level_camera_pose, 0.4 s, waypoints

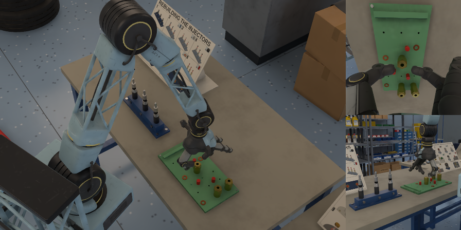R 98 1361 990, 3 100 2, 84 -4 54, 38, tips 0 -32 158, 30 123 159, 0 29 160, -30 124 157. Camera 1434, 0 74 67, 100 0 0
R524840497503600502584496554038t500500500i500500500m500500500r500500500

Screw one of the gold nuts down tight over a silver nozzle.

R525849497503600502584496555038t500500501i500502498
